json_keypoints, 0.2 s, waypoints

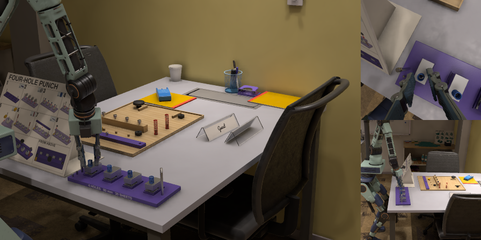R 302 -185 71, 21 22 -95, 73 -69 0, 28. Base. Camera -712 -1403 762, 72 60 -34, 63 -78 -2
{"arm": {"points": [277.5, -211.1, 185.9, 284.8, -168.5, 71.4, 319.9, -201.6, 71.5]}, "base": [0.0, 0.0, 0.000]}

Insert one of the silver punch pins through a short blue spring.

{"arm": {"points": [277.6, -211.1, 200.9, 284.8, -168.5, 86.4, 319.9, -201.6, 86.5]}, "base": [0.0, -0.1, 0.000]}
